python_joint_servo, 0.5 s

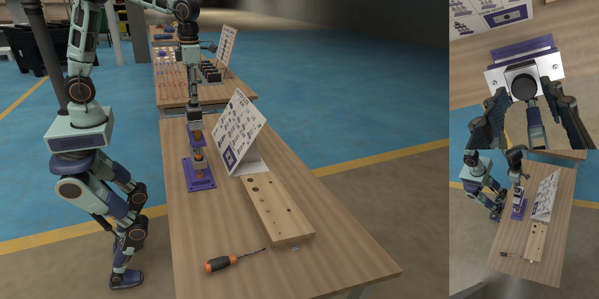R joints -13 17 -44 94 12 74 -33, 453 -181 368, 1 0 -100, -2 -100 0, 50. Torso joints 359. Base. Camera 319 -1096 699, 23 82 -53, 96 -27 0
arm.servo_j([-0.226, 0.289, -0.776, 1.644, 0.214, 1.287, -0.569])
arm.gripper.move(0.050)
torso.move(0.359)
base.move(0.000, 0.000, 0.000)

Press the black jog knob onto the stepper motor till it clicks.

arm.servo_j([-0.218, 0.263, -0.775, 1.518, 0.189, 1.430, -0.548])
